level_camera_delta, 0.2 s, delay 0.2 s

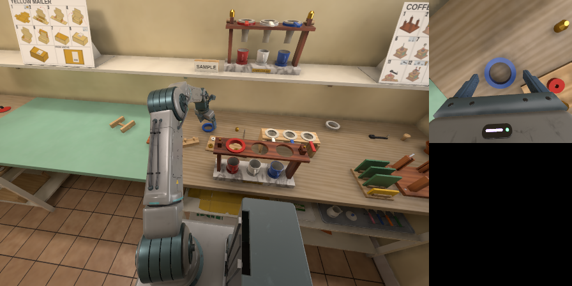R -41 624 772, 16 96 21, 80 -1 -60, 99. Base. Head -83 46. Camera 1532, 0 72 70, 100 0 0

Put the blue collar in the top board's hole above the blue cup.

R501519503 B500500500
